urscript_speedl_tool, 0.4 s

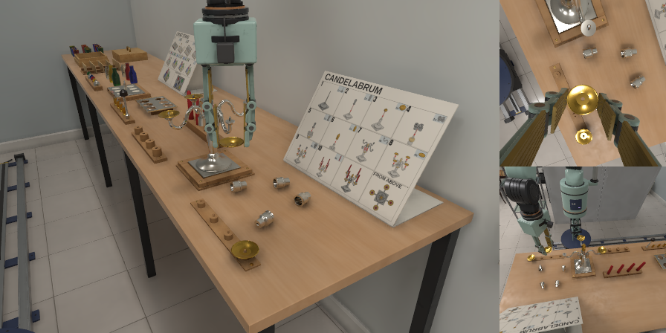R -48 303 759, 0 100 1, 100 0 1, 55. Base. Camera 507, -1 45 89, 100 2 0

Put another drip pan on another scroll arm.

speedl(in_tool([0.231, -0.006, -0.092, 0.03, 0.01, 0.00]), a=5)
rq_move(189)
set_base([0.000, 0.000, 0.000])
